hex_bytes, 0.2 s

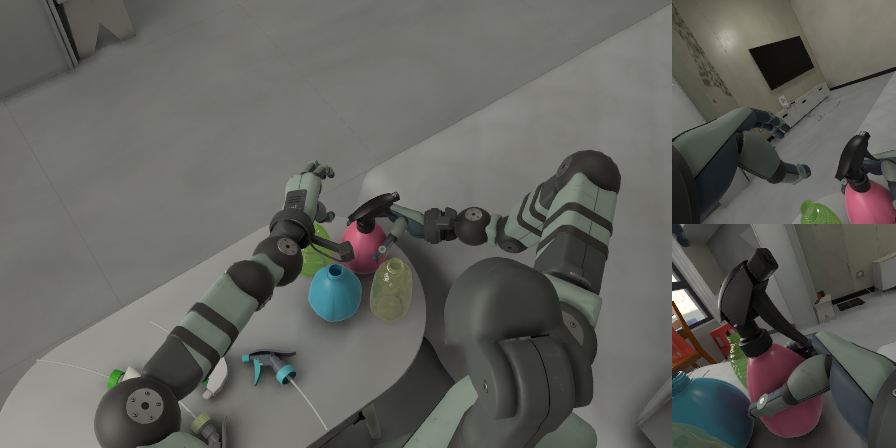R 59 1124 692, -84 25 -48, -50 -1 86, 73, tips 14 -9 104, 19 74 105, 5 79 105, -9 83 102. L -6 946 660, 38 78 50, 11 50 -86, 52, tips 13 -7 105, 20 -72 105, 5 -72 105, -9 -34 55. Camera 1624, 1 84 54, 100 -1 0

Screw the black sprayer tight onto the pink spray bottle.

8008008018008008004928008008008008008008008008008008008008C29038AC82087952F5A8800800800800800800800800800800800800
